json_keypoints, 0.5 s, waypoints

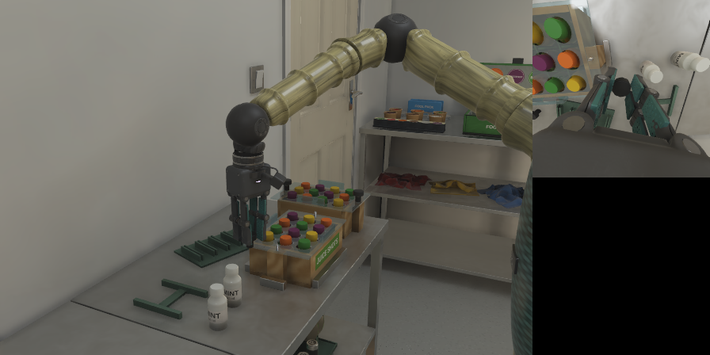R 698 -100 958, 0 1 -100, 48 87 1, 27. Base. Camera 316 845 1399, 33 -90 -30, -94 -34 -1
{"arm": {"points": [697.5, -101.0, 1077.9, 686.4, -120.8, 957.8, 709.0, -80.0, 958.0]}, "base": [0.0, 0.0, 0.000]}

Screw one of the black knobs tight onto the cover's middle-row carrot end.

{"arm": {"points": [683.1, -114.7, 1091.8, 680.9, -134.3, 971.7, 685.9, -94.3, 971.9]}}
